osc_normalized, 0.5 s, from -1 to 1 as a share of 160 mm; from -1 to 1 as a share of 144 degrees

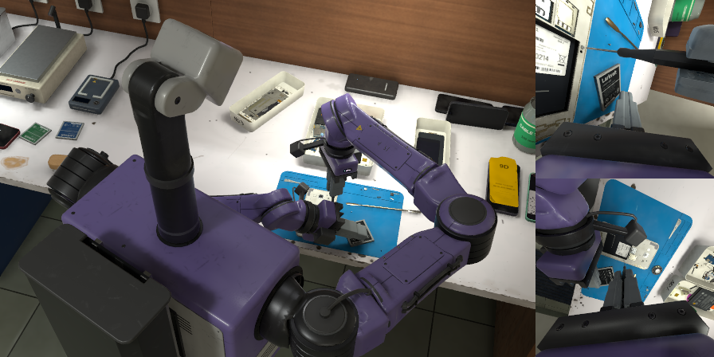R 482 -30 99, 0 0 -100, 60 80 0, 7. L 457 -117 33, 57 -67 -47, 23 -42 88, 0. Base. Camera -346 -445 1165, 54 39 -75, 58 -81 0

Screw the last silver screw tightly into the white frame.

[-0.004, 0.001, -0.031, 0.000, 0.001, 0.006, 1.00, 0.000, 0.000, 0.000, 0.000, 0.000, 0.000, 1.00, 0.000, 0.000, 0.000]
